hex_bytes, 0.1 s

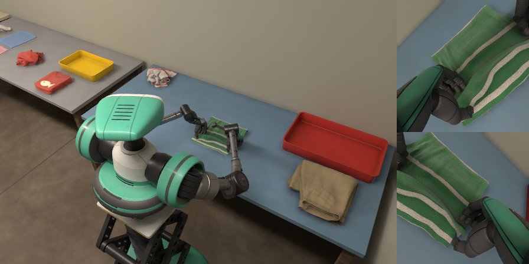R 140 1264 1215, -13 98 -12, 45 17 88, 37, tips 15 21 124, 21 73 125, 4 72 125, -13 73 121, -27 75 109. L -25 1266 1321, -6 98 -17, -65 -16 -74, 36, tips 15 -21 124, 21 -73 126, 4 -72 126, -13 -73 122, -27 -75 109. Base. Camera 1296, -2 68 73, 100 3 0

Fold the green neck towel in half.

80779F8138008008009E6800800800800800800800800800800800800800800800811865811815803801A0B800800800800800800800800800800800800800800800800800800
